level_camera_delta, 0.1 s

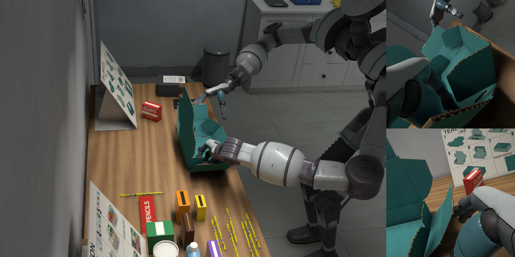R 152 1081 1723, -9 66 -74, -100 -4 9, 112, tips 21 -8 153, 30 124 155, 6 124 155. L 114 1115 1385, -41 90 13, 16 21 -96, 0, tips 18 -52 151, 28 -69 156, 5 -69 154. Base. Camera 1147, 4 56 83, 100 -7 0

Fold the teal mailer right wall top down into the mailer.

R501502483509503508499t500500500i500500500m500500500 L500509500500500498501t507473488i501525489m501510496 B500500500
